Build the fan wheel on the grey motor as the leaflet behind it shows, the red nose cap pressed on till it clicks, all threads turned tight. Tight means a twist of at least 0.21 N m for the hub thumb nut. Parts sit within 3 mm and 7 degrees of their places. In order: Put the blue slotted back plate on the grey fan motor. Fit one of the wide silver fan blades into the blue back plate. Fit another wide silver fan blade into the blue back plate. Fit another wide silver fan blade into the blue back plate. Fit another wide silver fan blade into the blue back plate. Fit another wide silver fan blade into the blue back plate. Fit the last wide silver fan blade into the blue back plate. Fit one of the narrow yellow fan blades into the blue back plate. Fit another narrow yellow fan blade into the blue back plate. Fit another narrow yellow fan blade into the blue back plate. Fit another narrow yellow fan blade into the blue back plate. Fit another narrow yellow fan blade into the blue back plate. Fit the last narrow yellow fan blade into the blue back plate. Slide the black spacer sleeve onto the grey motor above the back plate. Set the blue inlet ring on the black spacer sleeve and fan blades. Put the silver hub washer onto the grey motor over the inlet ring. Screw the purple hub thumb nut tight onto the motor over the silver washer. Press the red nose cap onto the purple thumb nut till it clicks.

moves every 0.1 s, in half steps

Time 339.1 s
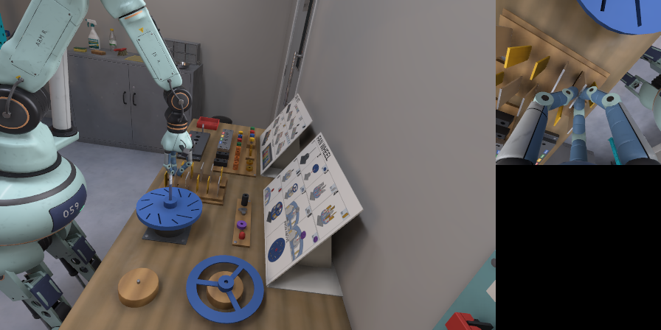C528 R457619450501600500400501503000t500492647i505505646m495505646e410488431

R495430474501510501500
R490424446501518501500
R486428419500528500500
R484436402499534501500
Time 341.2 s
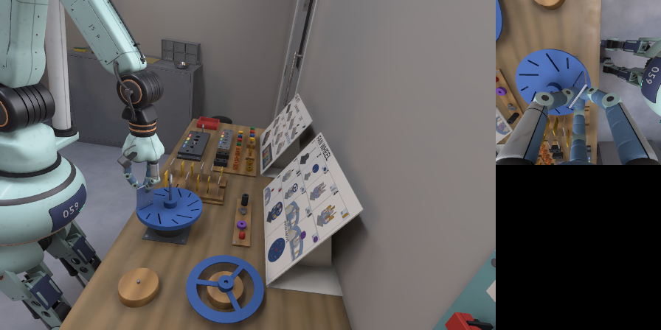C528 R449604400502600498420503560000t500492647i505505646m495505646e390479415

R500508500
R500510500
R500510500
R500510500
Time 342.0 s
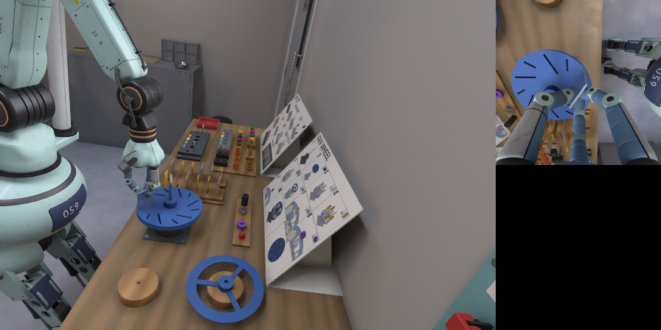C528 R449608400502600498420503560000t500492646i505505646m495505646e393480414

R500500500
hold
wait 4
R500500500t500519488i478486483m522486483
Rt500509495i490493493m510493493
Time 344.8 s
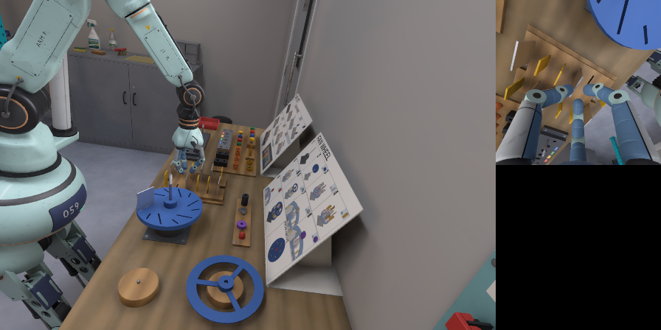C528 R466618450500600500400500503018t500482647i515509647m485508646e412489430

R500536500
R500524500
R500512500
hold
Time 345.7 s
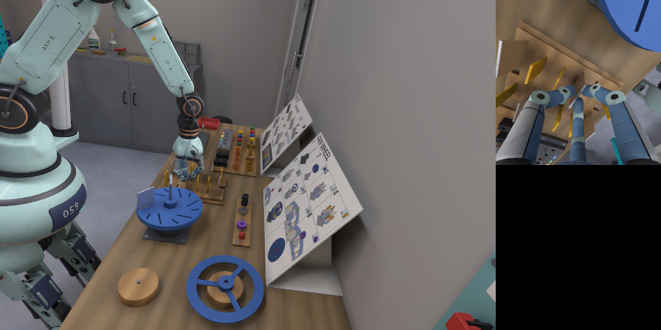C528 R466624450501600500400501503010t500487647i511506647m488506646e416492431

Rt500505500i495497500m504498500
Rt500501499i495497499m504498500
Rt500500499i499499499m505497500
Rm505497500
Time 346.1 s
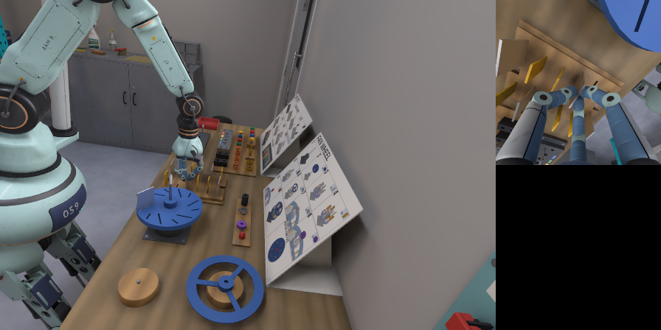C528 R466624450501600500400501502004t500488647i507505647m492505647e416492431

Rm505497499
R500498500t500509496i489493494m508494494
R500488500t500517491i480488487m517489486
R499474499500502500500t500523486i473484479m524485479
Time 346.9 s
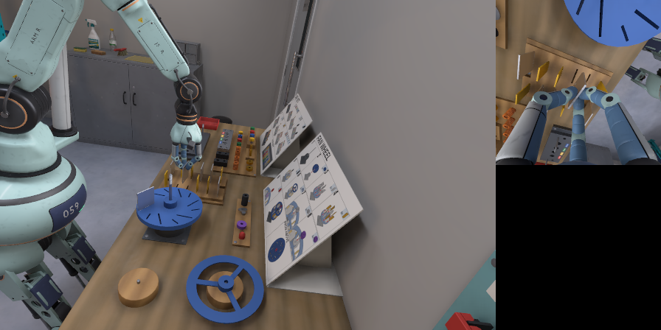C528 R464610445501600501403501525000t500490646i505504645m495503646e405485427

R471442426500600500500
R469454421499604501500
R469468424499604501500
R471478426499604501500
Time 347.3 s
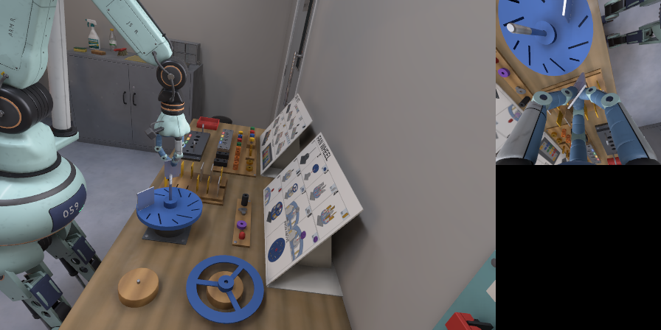C528 R458600430502600500440501580000t500490646i505504645m495503646e392479420

R473492434499592501500
R477504444499576501500
R484516460497554500500
R491526476497534500500
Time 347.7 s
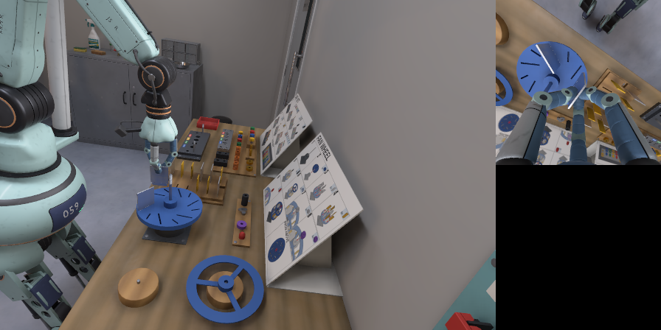C528 R452599416501600499504500600000t500490646i505504645m495503646e388478418

R496526490500516500500
R500520497500504500500
R500510500
hold
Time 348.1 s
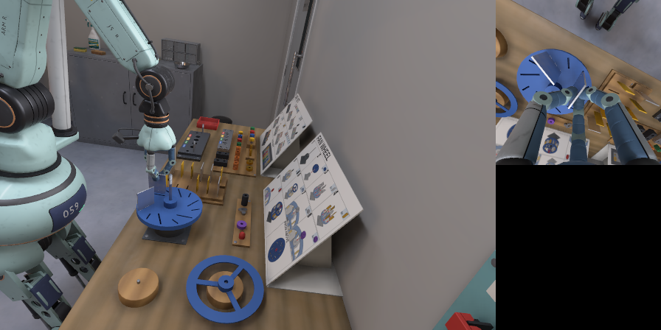C528 R452604415501600499511501599000t500490646i505504645m495503646e391479417

hold
R500500500
R500502503500498500500
R498506504500496500500
R499506501
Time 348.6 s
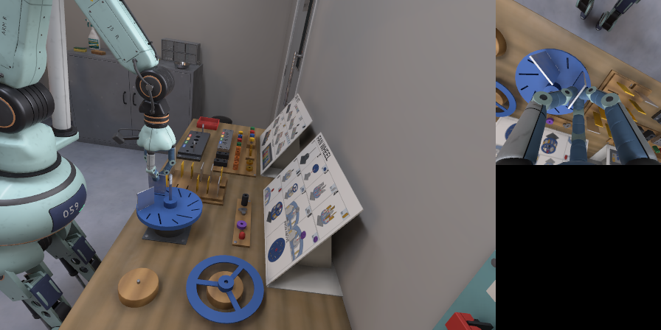C528 R452604415501600499510501600000t500490646i505504645m495503646e391479418

R500508500
R500508500
R500510500
R500510500
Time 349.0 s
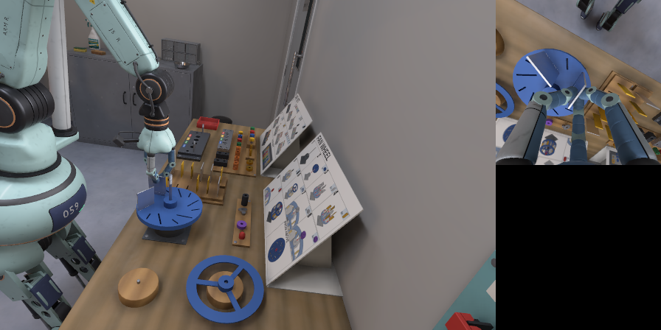C528 R452606415501600499510501600000t500490646i505504645m495503646e393479417

R500510500
R500510500
R500508500
hold
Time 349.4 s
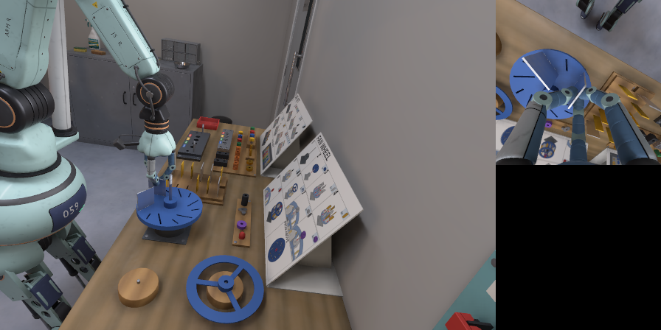C528 R452608415501600499510501600000t500491646i505504645m495503646e394480417

hold
Rt500511494i487492491m513492491
Rt500500501i499500500m501500500
R500500500t500498500i502501500m498501500
R499500501t500496500i503502500m497502500
R497500503t500493499i507503500m493504500
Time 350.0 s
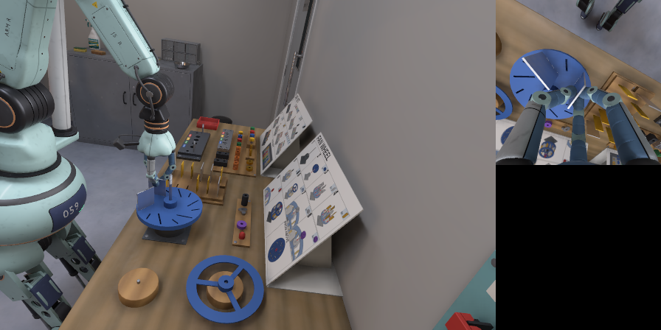C528 R452608415501600499510501600004t500488647i507505646m492505646e394480417

R497496503t500493499i507503500
R497484503t500496500m494503501
R499472501t500499500m497501500
R506460503500504500500t500501501i502501501
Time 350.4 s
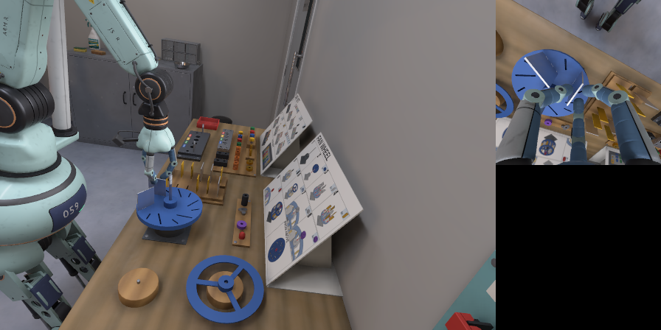C528 R451605416501600499510501600018t500482646i513508646m486508647e391479418

R514454509500512500500m499500500
R538466528500536500500t500501500
R563482548500562500500
R581500561500580500500
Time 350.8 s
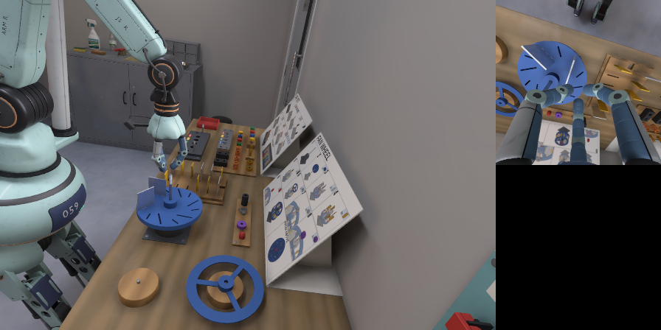C528 R459597422501600499536501593018t500483647i515509647m485508647e392479419

R590512569501590499500
R595524570503594497500
R593534569503592497500
R589546567501590499500
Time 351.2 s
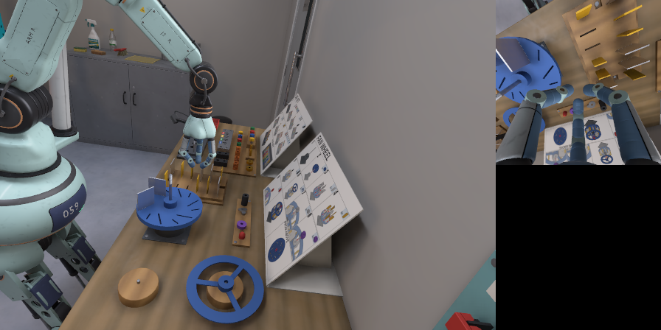C528 R479602437501600499587500550018t500483647i515509647m485508647e410487424

R583554564501584499500
R568562551503568497500
R547568535503548497500
R525562518501526499500
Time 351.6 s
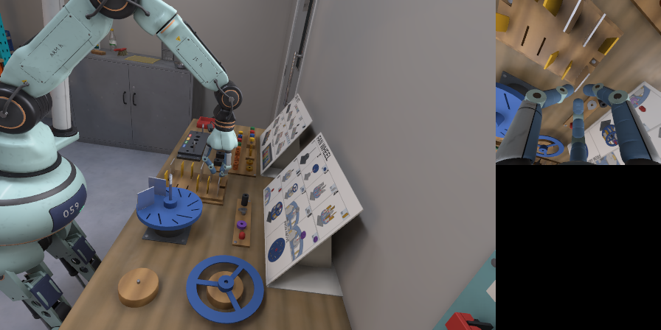C528 R494615448500600500600500501018t500483647i515509647m485508647e426500431

R507552504
R500536500
R497524500
R500512500
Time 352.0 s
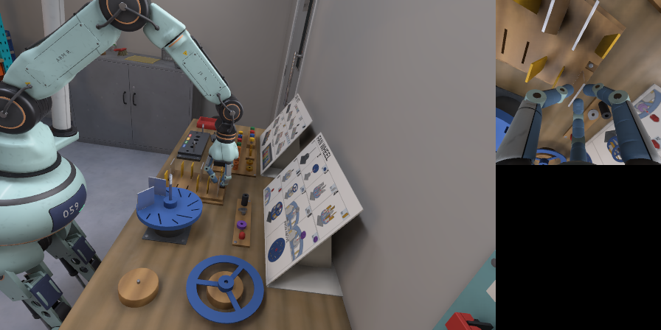C528 R495623449501600500600499497018t500483647i515509647m485508647e431504432

hold
hold
hold
R499498499t500505500i495497500m505497500
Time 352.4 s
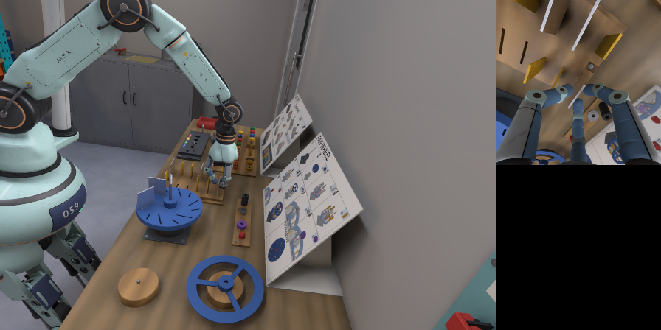C528 R495624449501600500600499497018t500483647i515509647m485508647e431505432

R499496499
R499498499500502500500t500505500i495497500
Rt500505500i495497500m505497500
R500500500t500505500i495497500m505497500
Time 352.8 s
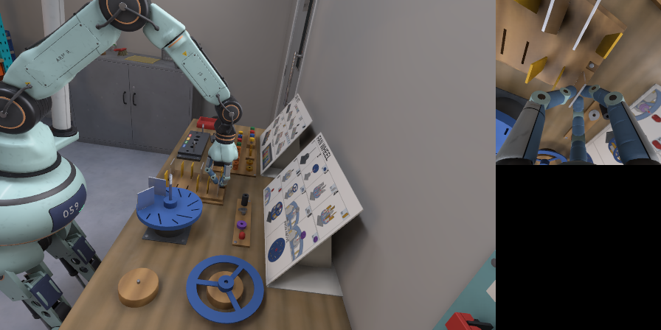C528 R494623449501600500600499497007t500488647i510506647m490506647e430504432

Rt500499500i495497500m501499500
Rt500504498i494496497m505496497
Rt500513493i486490490m515491490
Rt500521488i478486481m523486482
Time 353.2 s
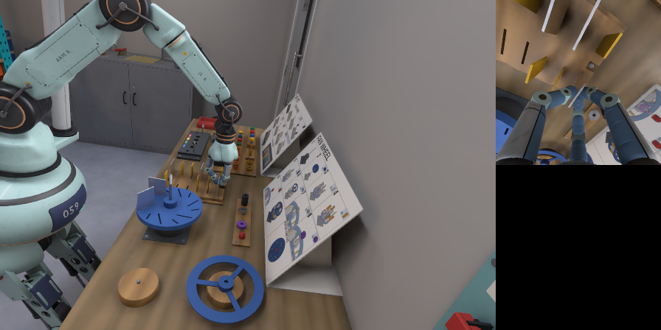C528 R494623449501600500600499497001t500489647i505504647m493504647e430504432

R500498500t500522486i476485479m525485479
R500486500m525485480
R499470499t500521487
R493444493500496500500
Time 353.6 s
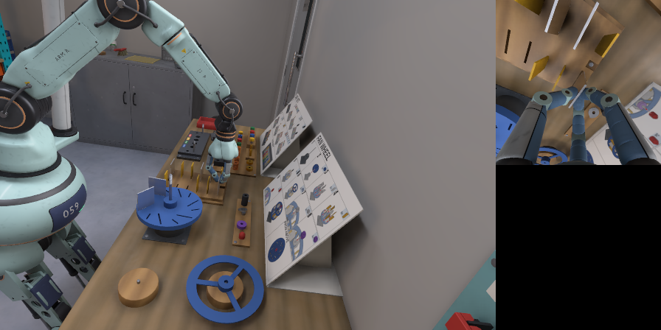C528 R494620449501600500600499497000t500491646i504504646m494504646e429503431

R483422483500490500500
R463414461500482500500
R442422439500474500500
R428438425500468500500
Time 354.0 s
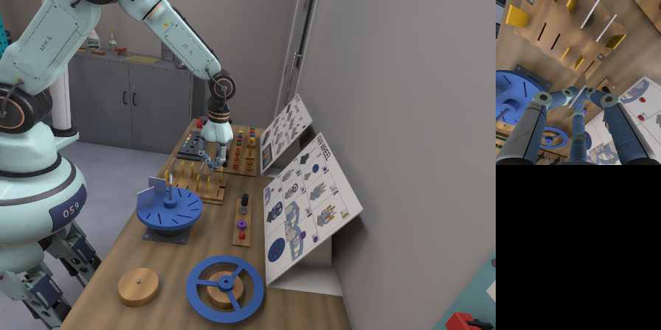C528 R488605443501600500600499507000t500491646i504504646m494504646e416491426

R424456420499464501500
R427478423497466503500
R434496431497470503500
R452516449499478501500
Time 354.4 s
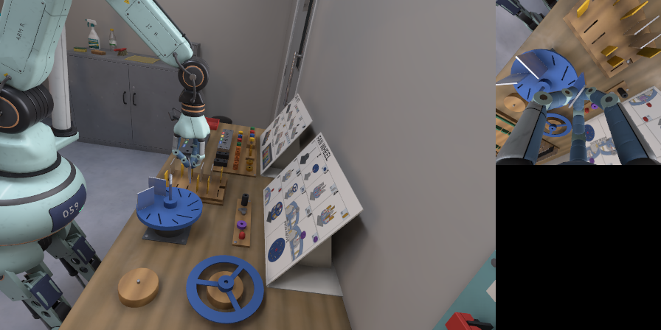C528 R471597424502600500594499534000t500491646i504504646m494504646e401483420

R471530470499486501500
R488530487
R497522497
R500512500
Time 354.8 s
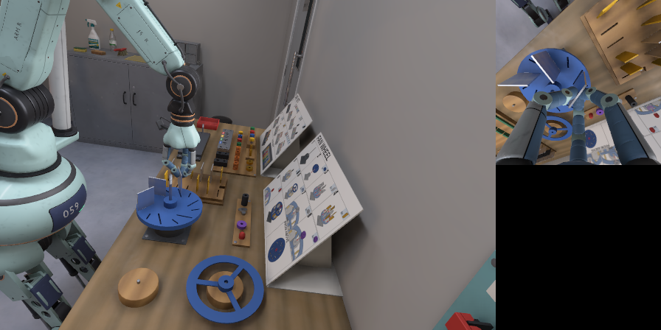C528 R467603420501600499592499540000t500491646i504504646m494504646e402483419

hold
hold
R500500500
R500504500500498500500
R501506499
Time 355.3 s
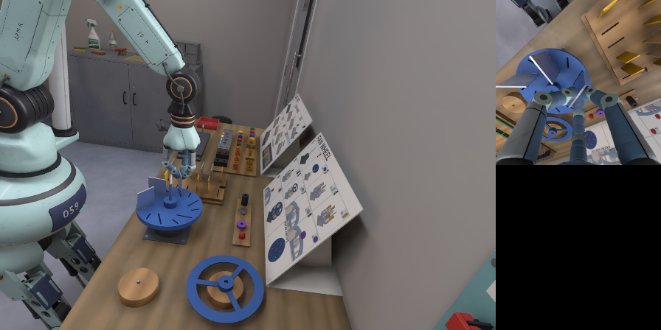C528 R467604420501600499591499540000t500491646i504504646m494504646e402483419

R501508499
R500508500
R500508500
R500510500
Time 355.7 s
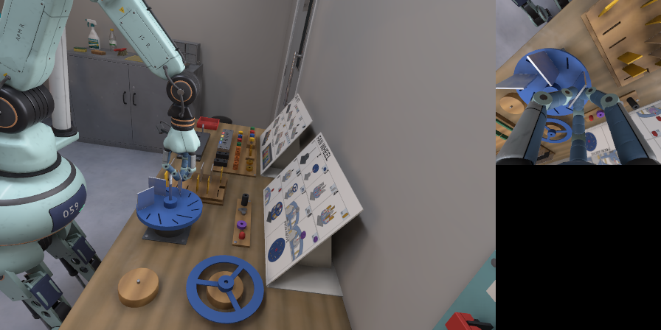C528 R467606420501600499591499541000t500491646i504504646m494504646e403484419

R500510500
R500510500
R500510500
R500508500
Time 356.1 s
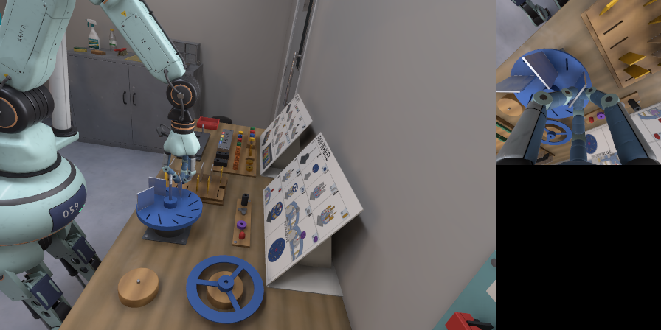C528 R467608420501600499591499541000t500491646i504504646m494504646e405484419

R500500500
hold
hold
hold
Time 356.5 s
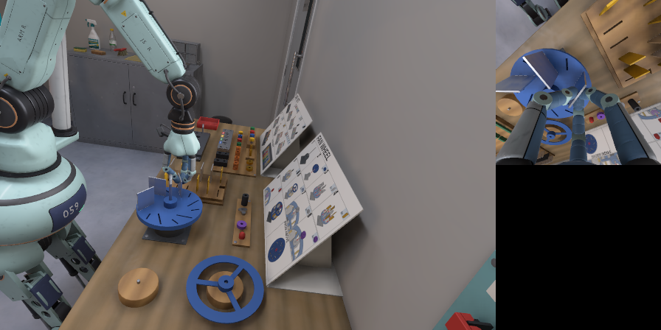C528 R467608420501600499591499541000t500491646i504504646m494504646e405484419

hold
hold
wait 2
R500500500t500519489i479486483m522487483
Rt500509495i490493493m511494493
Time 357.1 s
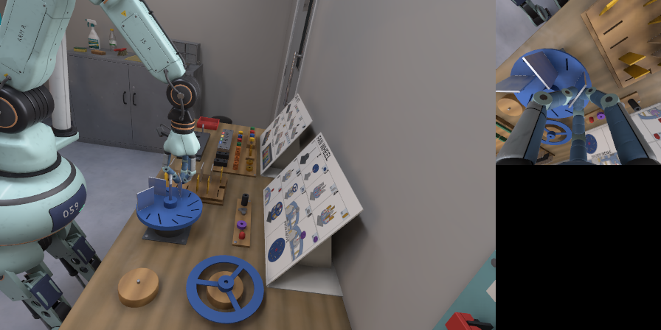C528 R467608420501600499591499541000t500491646i504504646m494504646e405484419

R500498500t500499500i501500500m499500500
Rt500497500i502501500m498501500
R500498503t500496500i503502500m496502500
R500496506t500493500i507504500m494503500
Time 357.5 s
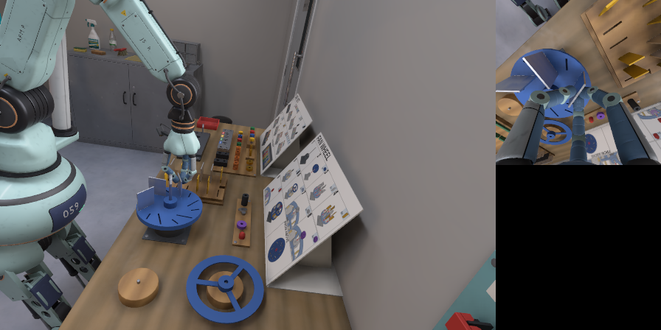C528 R467607420501600499591499541006t500487646i507506646m491506646e405484419

R501486504t500493500i507503500m494503500
R501476501t500497500i506503500
R501464504i504501500
R504456516500504500500
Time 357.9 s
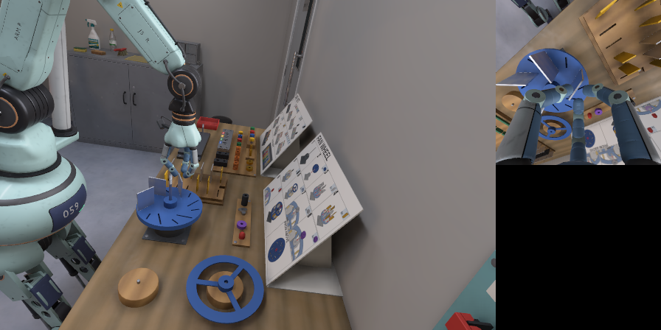C528 R467602421501600499591499541017t500482646i514509646m486508646e401483419

R509466544500512500500
R514482572500518500500m499500500
R520500594501524501500
R523514602503528500500
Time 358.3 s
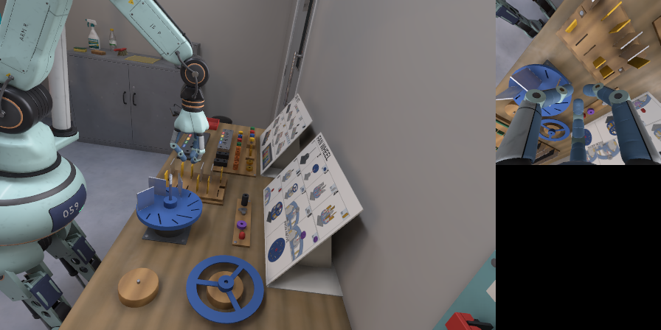C528 R471598438501600499597500526018t500482646i515509646m485508646e402483423

R522526607503528500500
R522536607501528499500
R520546602501528499500
R519556592503524500500
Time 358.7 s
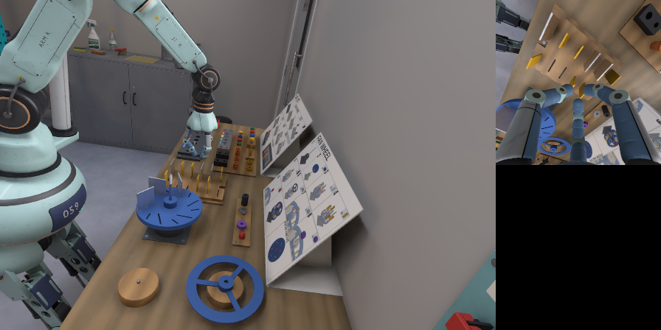C528 R475606461501600500600499505018t500482647i515509646m485508646e411489433

R515562568503518500500
R509566544501512499500
R504560521501506499500
R501546507
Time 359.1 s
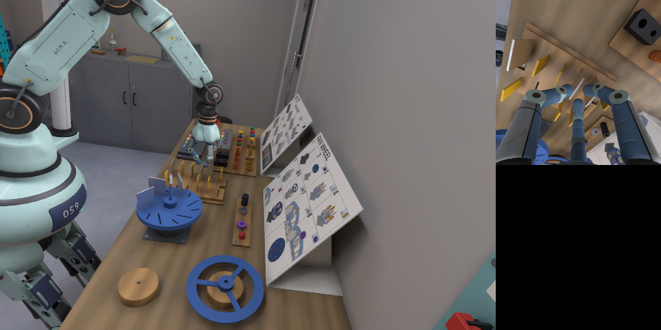C528 R477620470500600500600500497018t500482647i515509646m485508646e420497440

R500532500
R499522499
hold
R500502500
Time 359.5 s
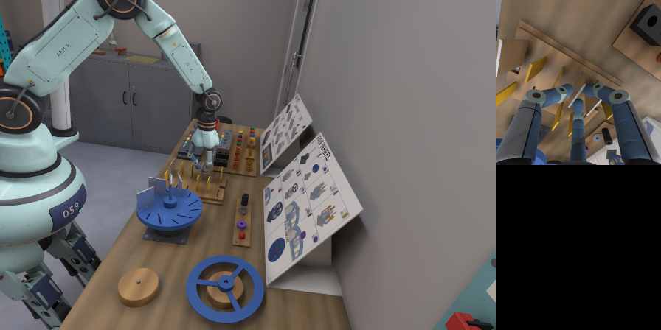C528 R477623469501600500600499497018t500482646i515509646m485508646e423499441

hold
hold
hold
hold
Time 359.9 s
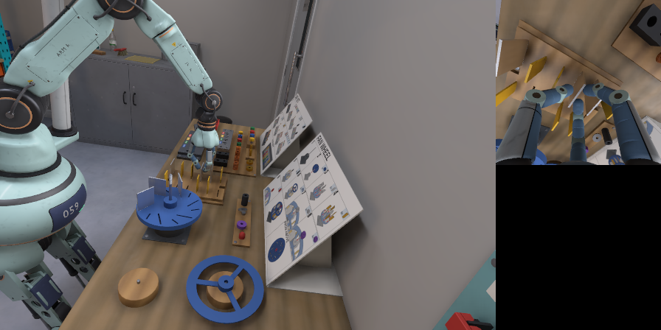C528 R477623469501600500600499497018t500482647i515509646m485508646e423499441

hold
Rt500505500i496498500m503498500
R499498499500502500500
Rt500505500m504498500
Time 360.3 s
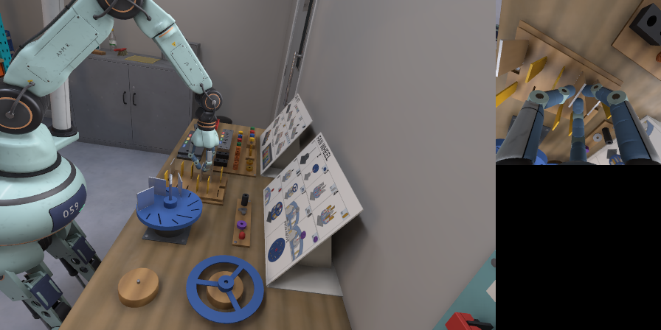C528 R477623469501600501600499497012t500487647i512507646m487507646e422499441

Rt500505500i496498500m504498500
Rt500505500i496498500m504498500
Rt500505500i496498500m504498500
Rt500499500i496497500m499500500
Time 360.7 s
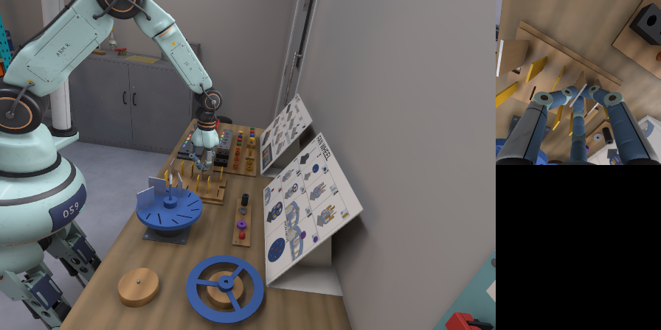C528 R477623469501600500600499496005t500490647i509506647m491506647e422499441

Ri496496500
Ri495496499
R500498500t500508497i495496496m507496497
R500488500t500517492i486491489m517490490
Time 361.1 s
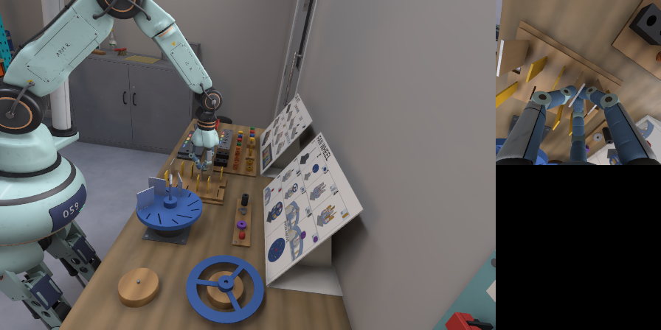C528 R477623469501600500600499496002t500489647i505504646m491505646e422499441

R500472500t500523487i479487482m525486483
R500448494500502500500t500522486i478485481m524485481
R500426483500504500500
R502418456500512500500t500521487i477485481m522486482
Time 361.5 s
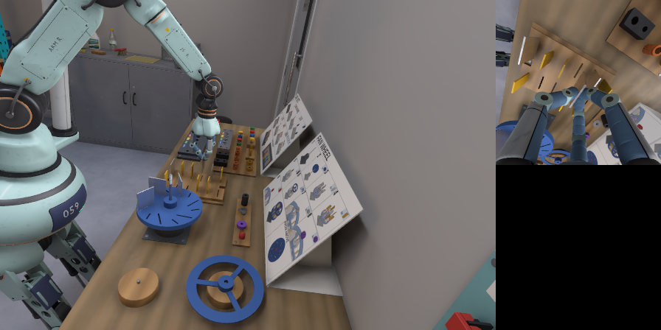C528 R477610466501600501600499494000t500492646i505505646m494505645e417494438

R502420429499520501500
R504434408499526501500
R502452395500530500500
R503468390500532500500
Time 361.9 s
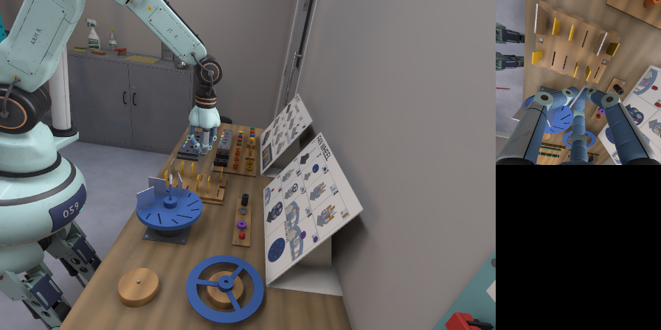C528 R477597446501600501596499474000t500492646i505505646m494505645e408487428

R504478386499534501500
R504492386499534501500
R503502387499534501500
R502512398497530500500
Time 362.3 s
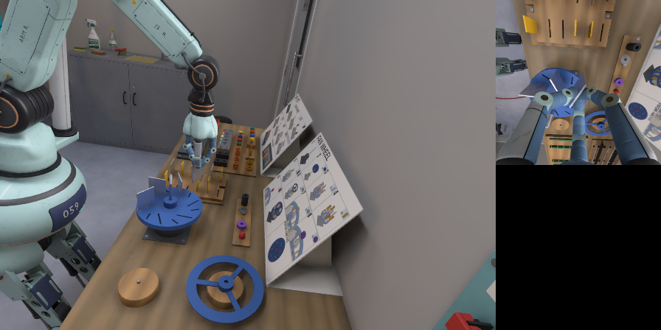C528 R478595421501600501587500450000t500492646i505505646m494505645e406485419

R503522414497524500500
R503530442497516500500
R502532465497510500500
R499528484
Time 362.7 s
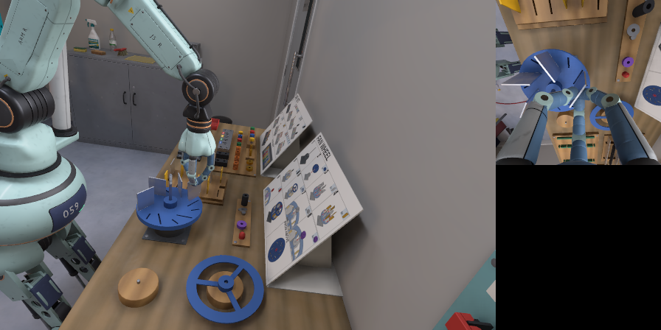C528 R479602409501600500581499441000t500492646i505505646m494505645e409487415

R499520496500502500500
R500510500
hold
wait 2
R499502501
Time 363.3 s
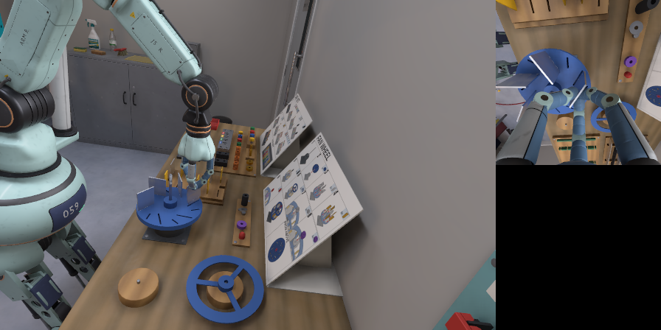C528 R479604409501600500580499440000t500492646i505505646m494505645e411488415

R500504500500502500500
R500508500
R500510500
R500510500
